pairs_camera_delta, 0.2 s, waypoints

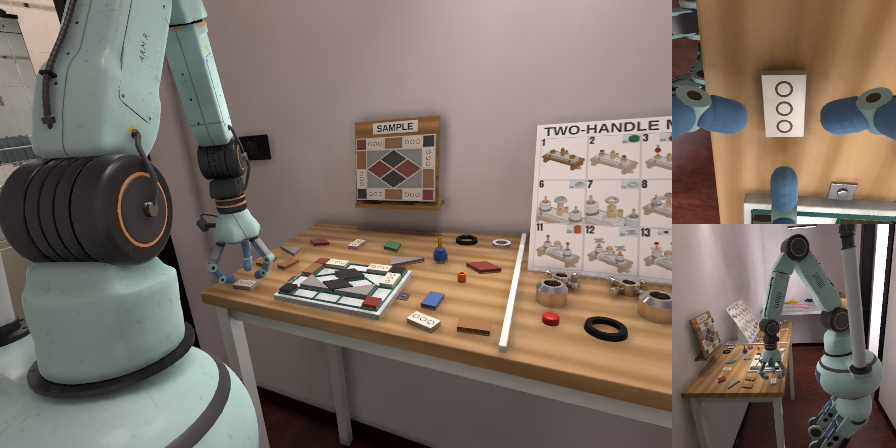R -191 113 787, 11 95 30, 80 -27 53, 48, tips 0 -32 133, 27 16 133, -28 16 132. Base. Camera 348, -11 -95 -30

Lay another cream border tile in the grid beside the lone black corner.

position x=+0 y=+1 z=+1 grip=+1 thumb thumb_x=+0 thumb_y=-1 thumb_z=+0 index index_x=+0 index_y=+0 index_z=+0 middle middle_x=+0 middle_y=+0 middle_z=+0
